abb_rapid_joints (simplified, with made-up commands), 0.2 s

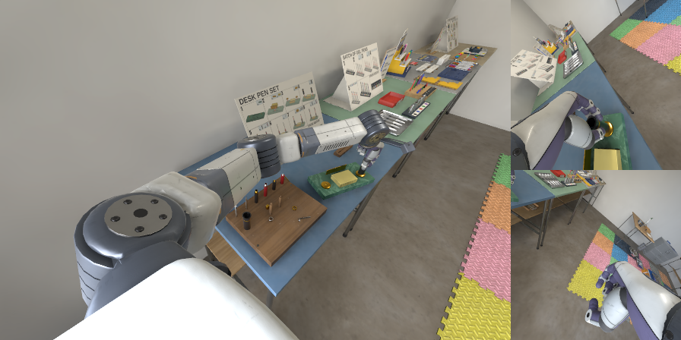R joints 136 76 -126 130 74 -68 56, 469 -300 1012, 0 1 -100, 100 1 0, 11, tips 18 28 107, 18 66 108, 6 43 74, -10 40 66, -21 39 59. L joints 67 27 -59 59 43 -65 34, 762 245 854, -1 0 -100, -99 -11 0, 13, tips 16 -34 124, 23 -60 125, 5 -64 126, -10 -40 59, -21 -41 54. Torso joints 636. Head 51 43. Camera 102 64 1352, 46 56 -69, 78 -63 0
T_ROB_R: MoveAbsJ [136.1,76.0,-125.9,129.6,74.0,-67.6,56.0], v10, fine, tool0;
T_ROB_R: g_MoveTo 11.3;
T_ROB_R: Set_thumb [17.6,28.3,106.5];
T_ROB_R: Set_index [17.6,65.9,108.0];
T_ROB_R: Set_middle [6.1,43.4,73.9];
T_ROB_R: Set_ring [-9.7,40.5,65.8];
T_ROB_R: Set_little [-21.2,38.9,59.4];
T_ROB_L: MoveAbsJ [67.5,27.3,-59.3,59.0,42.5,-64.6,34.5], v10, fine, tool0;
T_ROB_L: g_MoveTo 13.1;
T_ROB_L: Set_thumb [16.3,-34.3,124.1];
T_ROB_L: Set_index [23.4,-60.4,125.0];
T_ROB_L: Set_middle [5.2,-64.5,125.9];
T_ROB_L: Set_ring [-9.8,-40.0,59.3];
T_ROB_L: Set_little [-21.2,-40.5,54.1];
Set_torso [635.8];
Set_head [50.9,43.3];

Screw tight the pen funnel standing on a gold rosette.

T_ROB_R: MoveAbsJ [136.0,76.0,-125.9,129.5,74.0,-67.6,55.9], v10, fine, tool0;
T_ROB_R: g_MoveTo 11.8;
T_ROB_R: Set_thumb [17.7,28.3,106.6];
T_ROB_R: Set_index [17.5,66.0,108.0];
T_ROB_R: Set_middle [6.1,43.5,74.1];
T_ROB_R: Set_ring [-9.7,40.5,65.6];
T_ROB_R: Set_little [-20.7,39.1,58.9];
T_ROB_L: MoveAbsJ [68.3,29.0,-58.4,54.0,61.1,-57.7,3.3], v100, fine, tool0;
T_ROB_L: g_MoveTo 0.0;
T_ROB_L: Set_thumb [15.7,-52.0,117.2];
T_ROB_L: Set_index [22.4,-52.8,122.7];
T_ROB_L: Set_middle [5.4,-53.6,121.7];
T_ROB_L: Set_ring [-9.8,-40.6,57.5];
T_ROB_L: Set_little [-21.0,-40.6,52.8];
